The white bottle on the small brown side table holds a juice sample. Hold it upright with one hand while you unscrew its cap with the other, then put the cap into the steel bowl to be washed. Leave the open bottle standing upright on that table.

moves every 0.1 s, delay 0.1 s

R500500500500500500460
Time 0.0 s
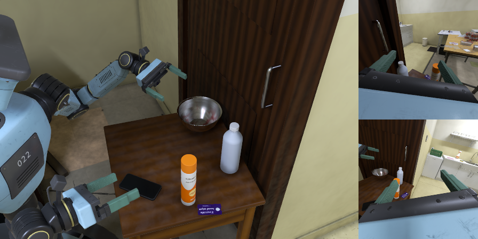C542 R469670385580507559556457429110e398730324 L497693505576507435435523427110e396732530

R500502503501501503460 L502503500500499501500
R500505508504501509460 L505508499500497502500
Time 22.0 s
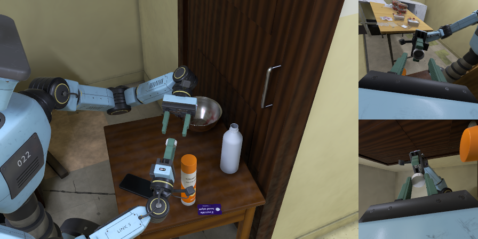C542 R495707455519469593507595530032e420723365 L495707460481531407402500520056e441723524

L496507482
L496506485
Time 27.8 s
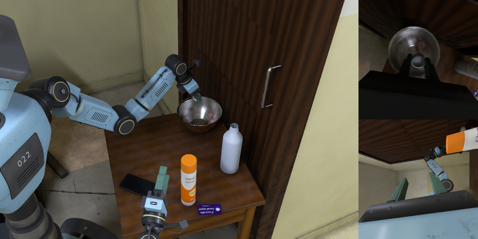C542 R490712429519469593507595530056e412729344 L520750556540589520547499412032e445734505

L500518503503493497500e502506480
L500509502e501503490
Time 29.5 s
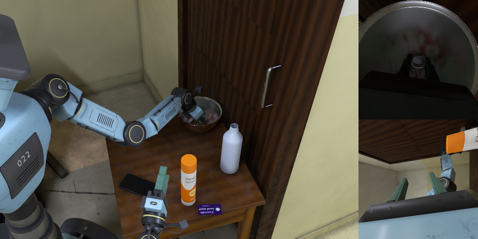C542 R489712429519469593507595530056e412729344 L526784561541586529557500418032e455732488

L501505501
hold
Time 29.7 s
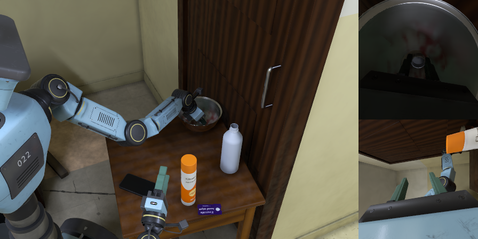C542 R489712429519469593507595530056e412729344 L526786561541586529557500418032e456731488

hold
hold
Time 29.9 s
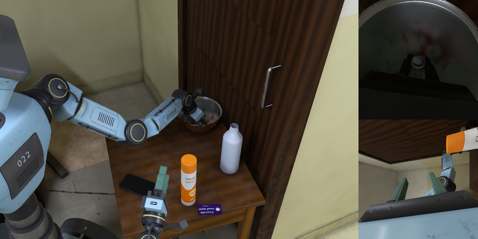C542 R489712429519469593507595530056e412729344 L526786561541586529557500418032e456731488

L500500500499500500516
hold
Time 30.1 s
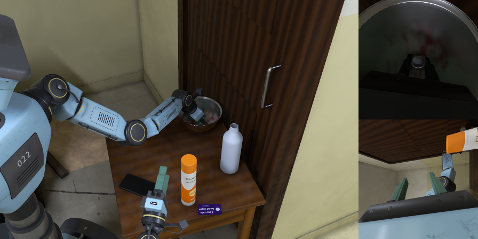C542 R489712429519469593507595530056e412729344 L526786561541586529557500418033e456731488

hold
hold
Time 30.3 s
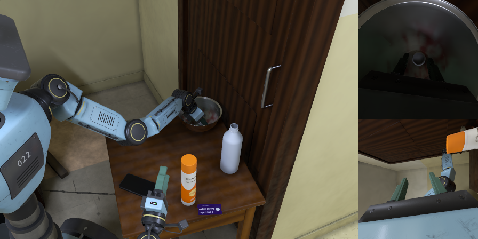C542 R489712429519469593507595530056e412729344 L526786561541587528557500418048e456731489

L500498500
L498493499
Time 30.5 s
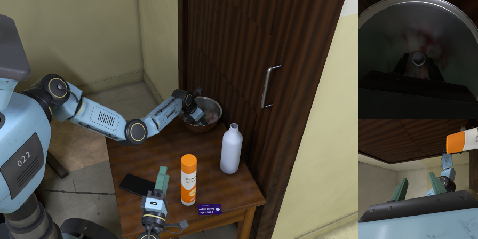C542 R489712429519469593507595530056e412729344 L526786561541587528557500418048e456731489

L496485497
L494474495
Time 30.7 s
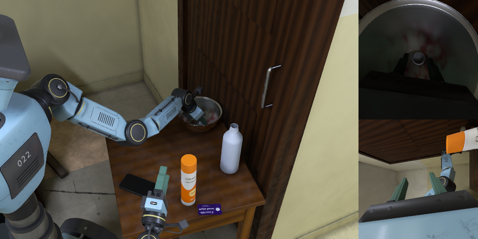C542 R489712429519469593507595530056e412729344 L525784561541587528557500418048e456731488

L492464495
L491459494
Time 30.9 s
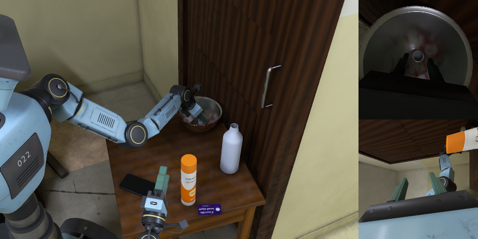C542 R489712429519469593507595530056e412729344 L524778560542586528557500418048e457731485

L491458493
L489458491e505496490
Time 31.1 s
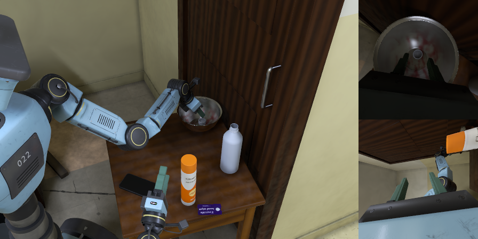C542 R489712429519469593507595530056e412729344 L522769558542586528557500418048e458730482

L486458490e504497490
L482459487e504497489
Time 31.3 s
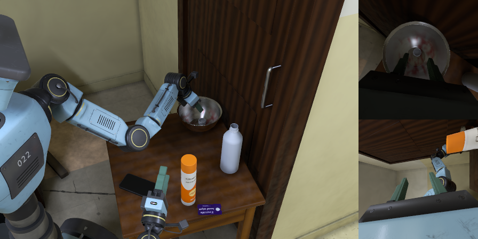C542 R489712429519469593507595530056e412729344 L519759556542586528557500418048e459729480

L481462487e504497489
L485472489e503497492
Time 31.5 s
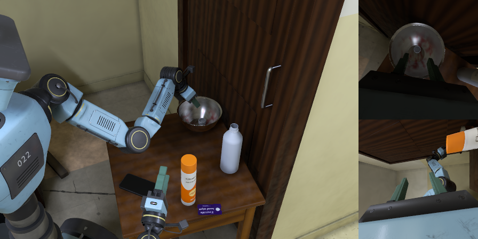C542 R489712429519469593507595530056e412729344 L515751554542586529557500418048e460729477

L490482493
L496492497
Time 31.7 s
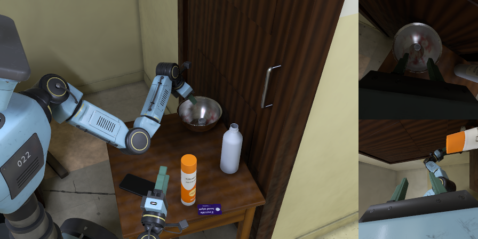C542 R489712429519469593507595530056e412729344 L513745552542586528557500418048e461728475

L499498499
hold
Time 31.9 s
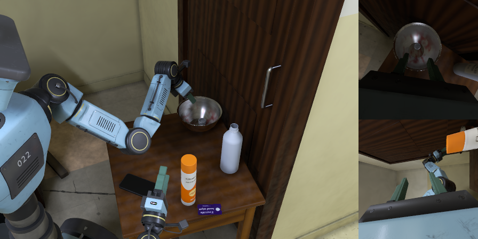C542 R489712429519469593507595530056e412729344 L512744551542586528557500418048e461728475

hold
hold
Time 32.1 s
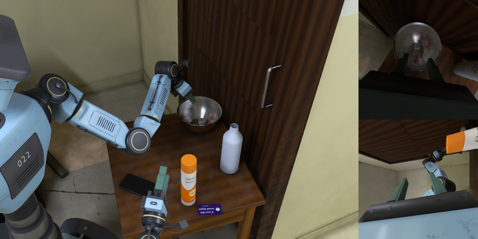C542 R489712429519469593507595530056e412729344 L512744551542586528557500418048e461728475

hold
hold
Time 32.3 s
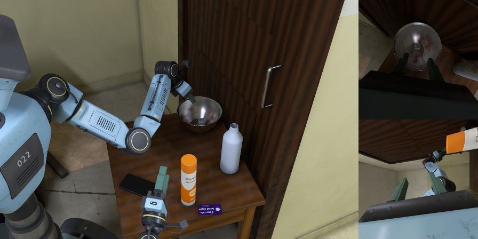C542 R489712429519469593507595530056e412729344 L512744551541586528557500418048e461728475

hold
hold
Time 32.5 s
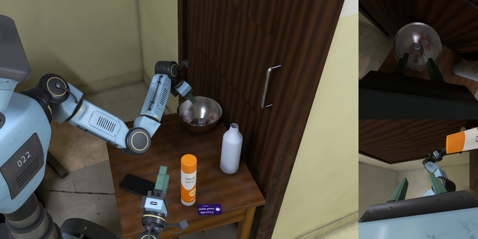C542 R489712429519469593507595530056e412729344 L512744551541586528557500418048e461728475

done
